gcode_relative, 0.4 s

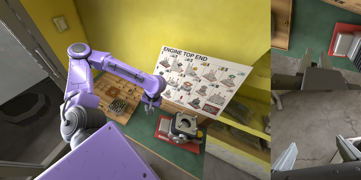R -101 -287 486, -82 0 -57, 0 100 0, 94. L 352 211 980, 1 0 -100, 41 -91 1, 22. Base. Head 48 50. Camera 102 57 1489, 43 47 -77, 74 -68 0

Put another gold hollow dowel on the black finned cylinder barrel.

T2 G91 G1 X-8.9 Y85.2 Z-53.9 A0.2 B-0.2 C-1.1 S22.4
